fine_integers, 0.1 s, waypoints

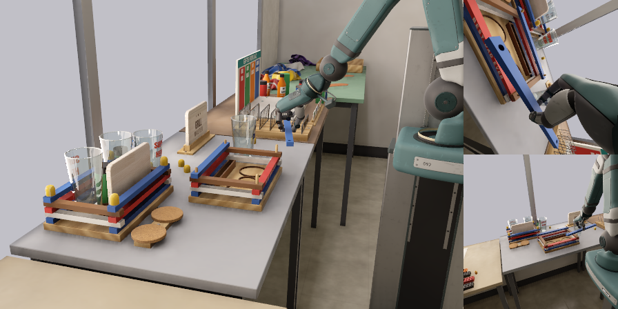R -10 -428 945, -38 -14 -91, 34 -94 0, 8, tips 16 29 124, 16 61 126, 7 44 68. Base. Camera 1284 -36 1312, -86 -39 -32, -41 91 1
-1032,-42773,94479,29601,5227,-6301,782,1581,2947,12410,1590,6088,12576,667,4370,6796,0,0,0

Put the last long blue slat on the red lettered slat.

-1049,-42776,94490,29613,5258,-6251,0,1645,3335,12314,1640,5688,12467,664,4373,6813,627,10,338
